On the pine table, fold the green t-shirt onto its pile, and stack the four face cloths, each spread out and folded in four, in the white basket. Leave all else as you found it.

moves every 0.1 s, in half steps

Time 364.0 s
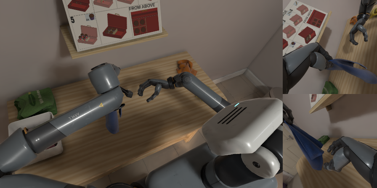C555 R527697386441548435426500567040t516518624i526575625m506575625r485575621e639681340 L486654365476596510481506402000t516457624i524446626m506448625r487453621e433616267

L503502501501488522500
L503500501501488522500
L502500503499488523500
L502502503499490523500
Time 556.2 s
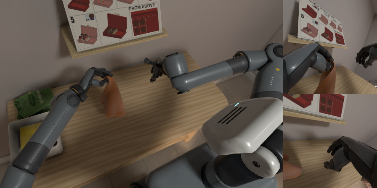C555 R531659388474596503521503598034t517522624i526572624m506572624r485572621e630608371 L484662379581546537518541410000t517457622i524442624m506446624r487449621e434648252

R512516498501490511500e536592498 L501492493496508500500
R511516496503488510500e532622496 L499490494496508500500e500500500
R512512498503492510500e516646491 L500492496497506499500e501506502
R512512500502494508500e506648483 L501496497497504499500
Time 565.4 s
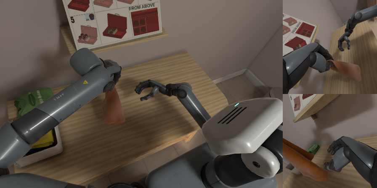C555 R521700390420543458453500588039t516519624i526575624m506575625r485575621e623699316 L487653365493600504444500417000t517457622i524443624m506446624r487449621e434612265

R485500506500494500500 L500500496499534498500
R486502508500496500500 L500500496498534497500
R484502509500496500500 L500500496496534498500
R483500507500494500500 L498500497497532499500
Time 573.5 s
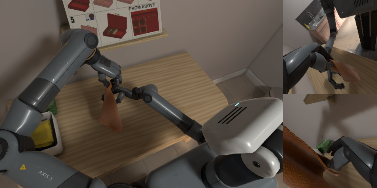C555 R480704377428542445439500579027t517526623i526570625m506570625r486568621e601698330 L487653362500600499400500504000t518457622i524443625m506446624r487450621e438619284

Rt500498500i500499500m500499500r500501500
hold
hold
hold
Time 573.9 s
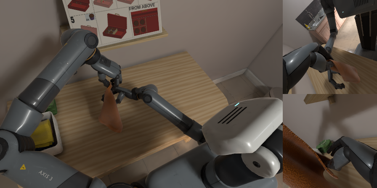C555 R480704377428542445439500579027t517525623i525569624m506569624r485569621e601698330 L487653362500600499400500504000t518457622i524443625m506446624r487450621e438619284

hold
hold
hold
hold
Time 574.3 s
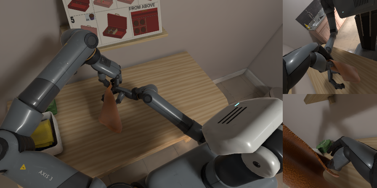C555 R480704377428542445439500579028t517525623i526569624m506569624r485569621e601698330 L487653362500600499400500504000t518457622i524443625m506446624r487450621e438619284

hold
hold
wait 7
R500500500500496500500
R497498499500492500500
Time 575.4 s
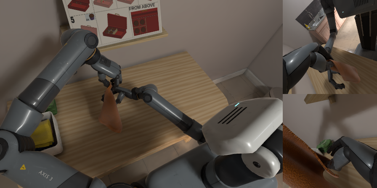C555 R480704377429543443437500578028t517525623i526569624m506569624r485569621e601697330 L487653362500600500400500504000t518457622i524443625m506446624r487450621e438619284

R496498500500488500500
R496498500500486500500
R496498500500484500500
R495498498500484500500
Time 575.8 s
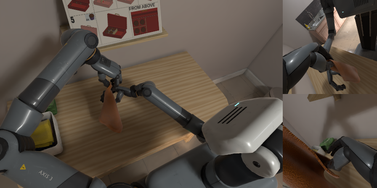C555 R479704377436542436429500571028t517525623i526569624m506569624r485569621e600695336 L487653362500600499400500504000t518457622i524443625m506446624r487450621e438619284

R496498500500486500500
R495498498500488500500
R495500498500490500500
R494500497500492500500
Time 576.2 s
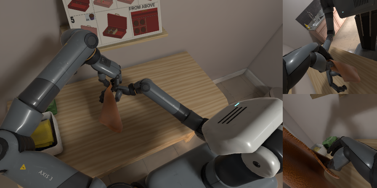C555 R478704376442542431424500565028t517525623i526569624m506569624r485569621e597693340 L487653362500600500400500504000t518457622i524443625m506446624r487450621e438619284

R494500497500492500500
R494500494500492500500
R494500494500494500500
R494502494500496500500
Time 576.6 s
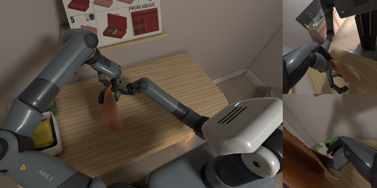C555 R477704375445542428420500561028t517525623i526569624m506569624r485569621e595692342 L487653362500600499400500504000t518457622i524443625m506446624r487450621e438619284

R494502494500494500500
R494502494
R495502496500496500500
R496502498
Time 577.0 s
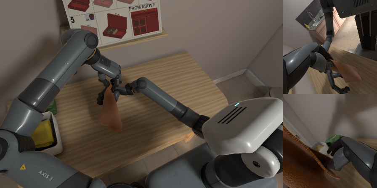C555 R476704374448542426418500558028t517525623i526569624m506569624r485569621e594691342 L487653362500600499400500504000t518457622i524443625m506446624r487450621e438619284

hold
hold
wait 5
R498500497500498500500
R497500495
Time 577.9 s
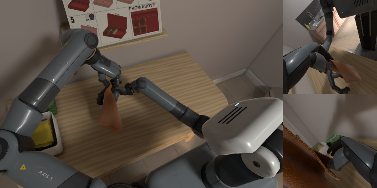C555 R476704374448542426418500557028t517525623i526569624m506569624r485569621e593691343 L487653362500600499400500504000t518457622i524443625m506446624r487450621e438619284

R493500492500498500500
R493500492500498500500
R493500492500498500500
R493502492500496500500
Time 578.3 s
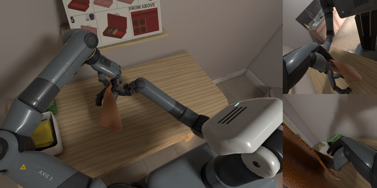C555 R474704372449542425417500556028t517525623i526569624m506569624r485569621e592690343 L487653362500600499400500504000t518457622i524443625m506446624r487450621e438619284

R494502494
R497502495t500501500i500499500m500499500r500499500
R500500496t500503500i500498500r501494500
R501500497500498500500t500501500m500498500r500497500
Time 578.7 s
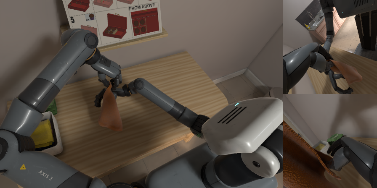C555 R473705371450542424416500555026t517525623i525568624m506568624r486568621e592690343 L487653362500600499400500504000t518457622i524443625m506446624r487450621e438619284

R501500497t500503500m500499500r500496500
Rt501512497i499493498m500496499r500497500
R501500497t500503500i500496500m500496500
R503500498500498500500t500502501m500496501r500495500
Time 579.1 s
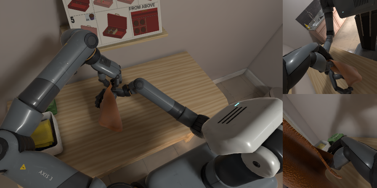C555 R473705371451542424416500554014t517533622i525563623m506565624r486563621e591690343 L487653362500600499400500504000t518457622i524443625m506446624r487450621e438619284

Ri500499501m500496501
R502500499t500502501i500497501m500495500r501494500
Rt500504500i500496500m500494499
Rt500505500i500495500m500494500r500495500
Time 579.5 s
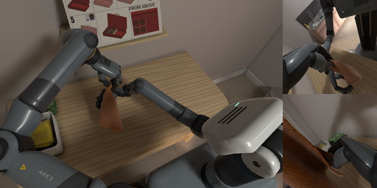C555 R474705370452542423415500553011t517533624i525561625m506559625r487557621e592690343 L487653362500600499400500504000t518457622i524443625m506446624r487450621e438619284

Rt500505500i499494500m500495500r501494500
Rt500505500m500495500r501494500
Rt500505500i499494500m500494500r501494499
Rt500505500i499493500m500495500r500495499
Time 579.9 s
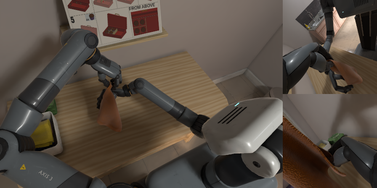C555 R474705370452542423415500553001t517537624i524556625m506554625r487550621e592690343 L487653362500600499400500504000t518457622i524443625m506446624r487450621e438619284

Rt500507500i499493499m500494500
Rt501512496i499492497m500495498
Rt503528489i499483493m500490495
Rt506541480i498475489m500485492
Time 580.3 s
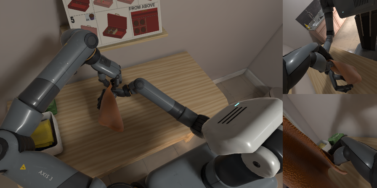C555 R474705370452542423415500553000t516537625i524553626m506552626r487547621e592690343 L487653362500600499400500504000t518457622i524443625m506446624r487450621e438619284

Rt506542478i498474488m500485492
hold
hold
hold
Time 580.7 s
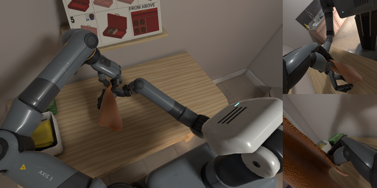C555 R474705370451542423416500553000t516537625i524552625m506552626r487547621e592690343 L487653362500600499400500504000t518457622i524443625m506446624r487450621e438619284

hold
hold
hold
hold
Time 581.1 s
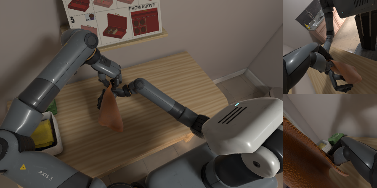C555 R474705370451542423416500553000t516537625i524552625m506552626r487547621e592690343 L487653362500600499400500504000t518457622i524443625m506446624r487450621e438619284

hold
hold
hold
hold
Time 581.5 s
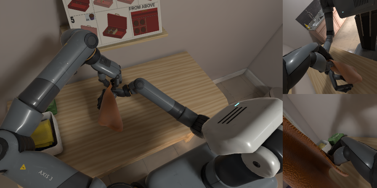C555 R474705370452542423416500553000t516537625i524552625m506552626r487547621e592690343 L487653362500600499400500504000t518457622i524443625m506446624r487450621e438619284

hold
hold
hold
hold
hold
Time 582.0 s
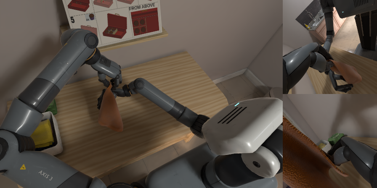C555 R474705370452542423416500553000t516537625i524552625m506552626r487547621e592690343 L487653362500600499400500504000t518457622i524443625m506446624r487450621e438619284

hold
hold
hold
R505498502502500499500 L498500497
R509494504503500498500 L495500496
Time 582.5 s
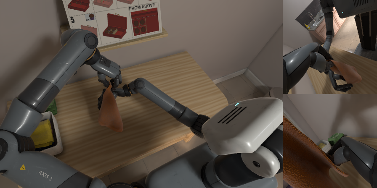C555 R475705371452543424416500554000t516537625i524552625m506552626r487547621e592690343 L487653361500600499400500504000t518457622i524443625m506446624r487450621e438619283

R514492508503502498500 L492500493
R517490509505502497500 L491500492
R519490512505502497500 L491500492
R519488512505502497500 L491500492
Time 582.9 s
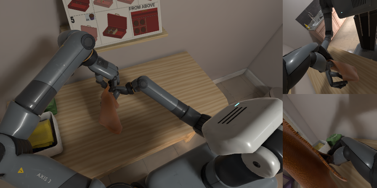C555 R478703373451547426416500555000t516537625i524552625m506552626r487547621e595690344 L485653360500600500400500504000t518457622i524443625m506446624r487450621e437619282

R521488513505502497500 L490500490500502500500
R522486515507502496500 L487500489
R522486515506502494500 L487500489
R521484513506502494500 L487500489
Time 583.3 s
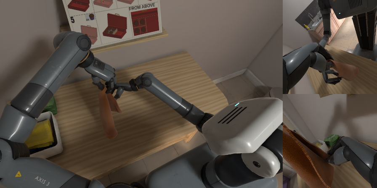C555 R483700376452552429417500556000t516537625i524552625m506552627r487547621e599690345 L482653358500600500400500505000t518457622i524443625m506446624r487450621e436619279

R523484512507502496500 L488500491
R520484511509504495500 L488500491500502500500
R520484511508504493500 L491500492
R518482508508502493500 L491500492
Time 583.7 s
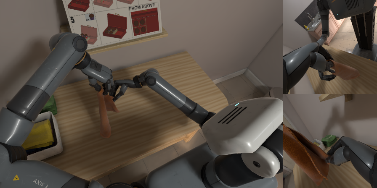C555 R487697379452558434419500558000t516537625i524552625m506552627r487547621e602689346 L479653356500600500400500505000t518457622i524443625m506446624r487450621e435619277

R518480508509504495500 L489502493
R516478507510504494500 L489504493500502500500
R517478506509504492500 L489504493
R516476505511504491500 L491504492500502500500
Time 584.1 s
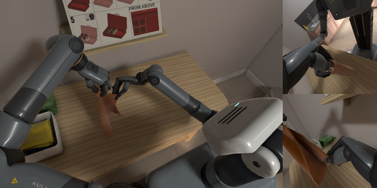C555 R491692381454565439421500561000t516537625i524552625m506552627r487547621e606688348 L477654354500600500400500506000t518457622i524443625m506446624r487450621e435619275

R516474505513506490500 L491506492500502500500
R516472505513506490500 L489508493500502500500
R517470502512506489500 L490510494500504500500
R517470502512508489500 L490512494
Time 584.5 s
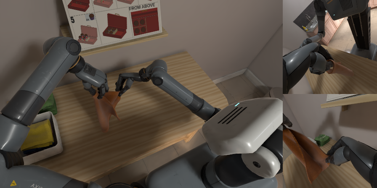C555 R495686382456574448424500565000t516537625i524552625m506552627r487547621e608686350 L475656353500600500400500509000t518457622i524443625m506446624r487450621e434620274

R514470501514508488500 L492512493500502500500
R513470499514506488500 L492510493
R512468500512506489500 L493510495501502502500
R512470500512508489500 L495512496
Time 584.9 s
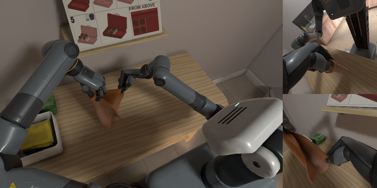C555 R498680382460582458428501569000t516537625i524552625m506552627r487547621e609683354 L473659352500600500400500510000t518457622i524443625m506446624r487450621e434621272

R511472499514508488500 L496512498500502500500
R508474498512506489500 L497510499
R505474497512506489500 L499510498500502500500e500496500
R506472494511508487500 L500510500
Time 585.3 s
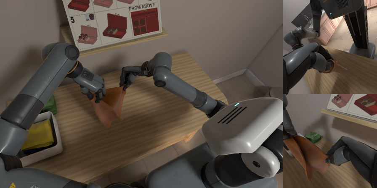C555 R500674382466589468432500573000t516537625i524552625m506552627r487547621e608679357 L472661351500600500401500511000t518457622i524443625m506446624r487450621e434621272

R508472493511508487500t507542478 L502510499
R508472493513508486500 L502512499500502500500
R505470493513508486500 L502514499
R505470493513508486500 L501514502
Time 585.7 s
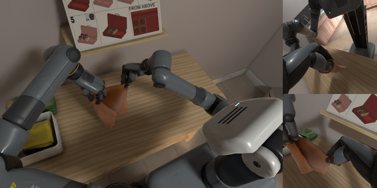C555 R501668381474594478437500577000t516537625i524552625m506552627r487547621e605675362 L473664351500600500401500512000t518457622i524443625m506446624r487450621e433622272

R505470493513510486500 L501514502
R506472490510510485500 L503514501
R506472490510508485500 L503514501
R505474493510508485500 L503512501
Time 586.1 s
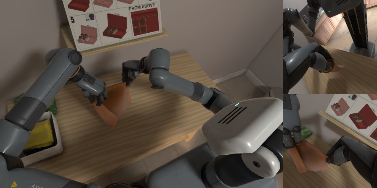C555 R503662379483598488442500582000t516537625i524552625m506552627r487547621e600669366 L473667352500600500401500512000t518457622i524443625m506446624r487450621e434623272

R503476494509508488500 L500512500
R503478494507506489500 L500512500500502500500
R505480493507506489500e484472516 L503510501
R503482494506506490500e488466519 L503508501
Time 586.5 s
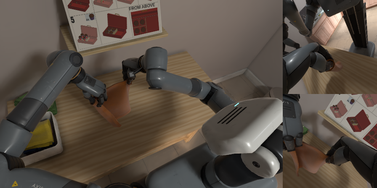C555 R504657378491599494447500585000t516537625i524552625m506552627r487547621e596663369 L473669352500600500401500512000t518457622i524443625m506446624r487450621e434625273

R504486495506506490500e491466517 L503506501
R502490496503504494500e496472514 L502504499
R502494499
L500502500
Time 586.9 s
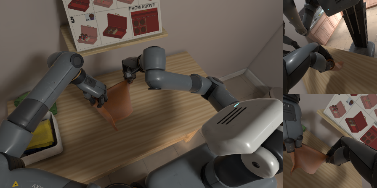C555 R504655378494600496449500586000t516537625i524552625m506552627r487547621e595658372 L474670352500600500401500512000t518457622i524443625m506446624r487450621e434625272

hold
hold
hold
R499498498502500499500
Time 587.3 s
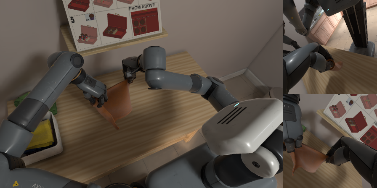C555 R504655378494600496449500586000t516537625i524552625m506552627r487547621e595658372 L474670352500600500401500512000t518457622i524443625m506446624r487450621e434625273

hold
hold
Re504492502 L503498501t503478490i499516494m500506497r500498500
R502498499499502498500e504482507 L506498503t500496498i500505498m500499500r499494500
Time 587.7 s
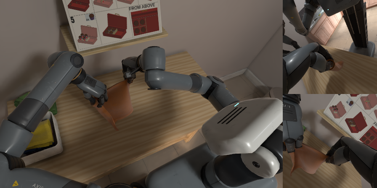C555 R504655378495600497449500586000t515537625i524552625m506552627r487547621e595657373 L474670352500600500401500512000t518457622i524443625m506446624r487449621e434625273

R502496499501502497500e506476510 L509500504t499507501i500499500m500495501r499492500
R502496499e502478508 L509500504t499508502
R501494497501502497500e502480508 L507500505t499511502i500496500m500493501r499494500
R501494497502504496500e500476509 L505500504t500507501i500497500m500496500
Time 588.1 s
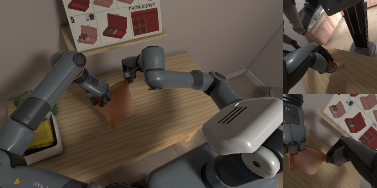C555 R504654377497600497450501587000t515537625i524551625m506552627r487547621e596652374 L476670353500600500401500513009t516466624i525440625m506440625r486441621e434625274

R501494497e500474509 L504498502t500506500i500495500m500495500r500495500
R501494497502502496500e499478507 L504494502t500501500i500498500m500499500r500498500
R501494497502502496500e497476506 L503490501500498500500t500504500i500495500m500495500r499494500
R502494499501504497500e501478506 L503488501500496500500t500502500i500498500m500498500r500497500
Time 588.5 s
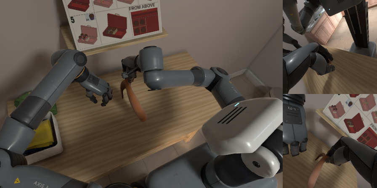C555 R504653377499600499452500588000t515537625i524551625m506552627r487547621e596647376 L476669353500600500401500512018t516470624i525436625m506436625r486436621e434625275

R500494500e501476506 L502486499500496500500t500506500i501494500m500494500r499494500
R499496498501502497500e501478506 L502484499500496500500t500502500i500498500m500499500r500499500
Re503480505 L502486499500496500500t500506500i501495500m500495500r500495500
L500486500500494500500t500502500i500498500m500498500r500498500
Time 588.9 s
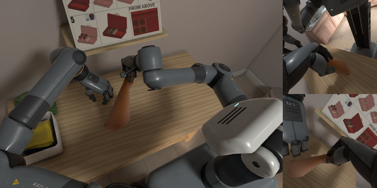C555 R504652377500600500453500588000t515537625i524551625m506552627r487547621e596642377 L477666353500600500400500508027t516475624i525431625m506431625r485431621e434624274

R502498499 L497486499500492500500t500505500i500496500m500495500r500495500
L494484497500490500500t500502500i500498500m500498500r500498500
L487484493500488500500t500503500i500497500m500497500r500497500
L482484492500486500500
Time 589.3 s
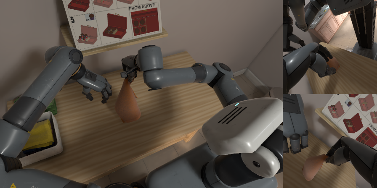C555 R505652377500600500453501588000t515537625i524551625m506552627r487547621e596642377 L474663353500600500400500500033t516478624i526428625m506428625r485428621e433622271

L479484491500484500500t501503500i500498500m500498500r500498500
L477484492500484500500i500498500m500498500r500498500
L479484491500484500500t500502500
L480486493500486500500i500498500m500498500
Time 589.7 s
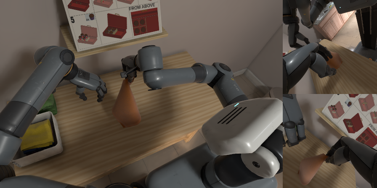C555 R504652377500600500453501588000t515537625i524551625m506552627r487547621e596642377 L470659351500600500401500488038t517481624i526426625m506426625r485426621e432620266

L483488494500488500500t500501500i500499500m500499500r500499500e499484482
R500500500502500499500 L488492495500492500500
Re501492502 L494496497500496500500
hold
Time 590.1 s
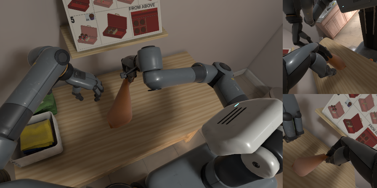C555 R504652377501600500453500588000t515537625i524551625m506552627r487547621e596641378 L467658350500600500401500483039t517481624i526425625m506425625r485425621e432618263

hold
hold
hold
hold
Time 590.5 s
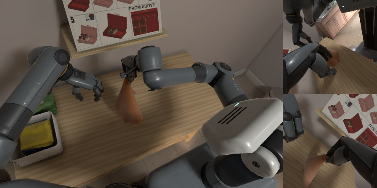C555 R504652377501600500453500588000t515537625i524551625m506552627r487547621e596641378 L467658350500600500401500483039t517481624i526425625m506425625r485425621e432618263

hold
hold
hold
hold
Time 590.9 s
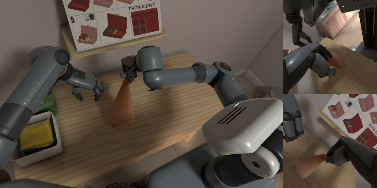C555 R504652377501600500453500588000t515537625i524551625m506552627r487547621e596641378 L467658350500600500401500483039t517481624i526425625m506425625r485425621e432618263

hold
hold
hold
hold
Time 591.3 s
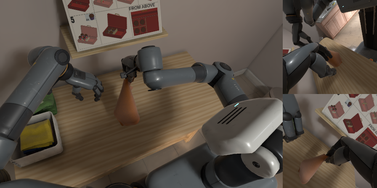C555 R504652377501600500453500588000t515537625i524551625m506552627r487547621e596641378 L467658350500600500401500483039t517481624i526425625m506425625r485425621e432618263

hold
hold
hold
hold
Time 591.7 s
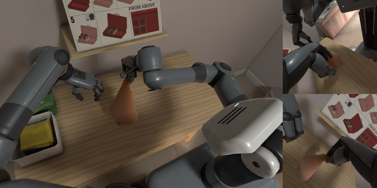C555 R504652377501600500453500588000t515537625i524551625m506552627r487547621e596641378 L467658350500600500401500483039t517481624i526425625m506425625r485425621e432618263

hold
hold
hold
hold
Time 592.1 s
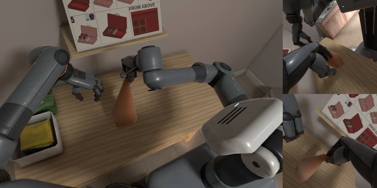C555 R504652377501600500453500588000t515537625i524551625m506552627r487547621e596641378 L467658350500600500401500483039t517481624i526425625m506425625r485425621e432618263

hold
hold
hold
hold
